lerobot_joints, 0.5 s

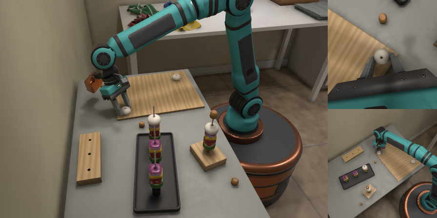R joints -28 14 96 15 81 51, 632 373 28, -28 13 -95, 45 89 0, 42. Camera 397 1142 660, 8 -78 -63, -100 -9 0
{"j1.pos": -28.5, "j2.pos": 13.8, "j3.pos": 96.0, "j4.pos": 14.7, "j5.pos": 81.0, "j6.pos": 51.3, "grip.pos": 38}

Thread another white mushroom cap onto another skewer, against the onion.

{"j1.pos": -29.2, "j2.pos": 13.0, "j3.pos": 92.6, "j4.pos": 14.7, "j5.pos": 85.0, "j6.pos": 53.1, "grip.pos": 33}
